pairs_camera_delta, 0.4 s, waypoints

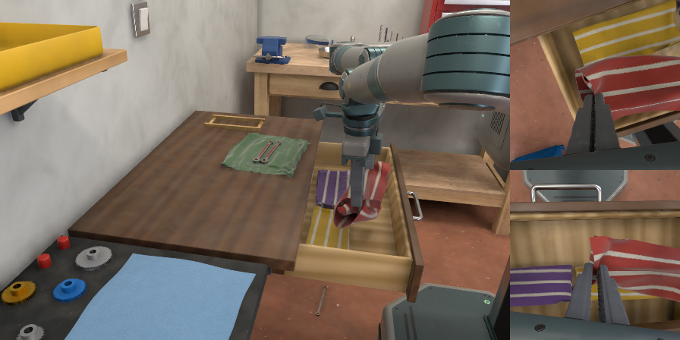R 302 -19 1093, 3 94 35, -37 34 -87, 9. L 226 66 923, 8 88 47, 37 -47 80, 3. Base. Camera 1333, 1 -89 -45

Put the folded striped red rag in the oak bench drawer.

R: position x=+12 y=+9 z=+20 rotation rx=+0.2 ry=-7.9 rz=-5.0 grip=-4 | L: position x=+43 y=+14 z=+10 rotation rx=-1.7 ry=-8.2 rz=-4.3 grip=-3 | base forward=+0 left=+0 turn_left=+0.0
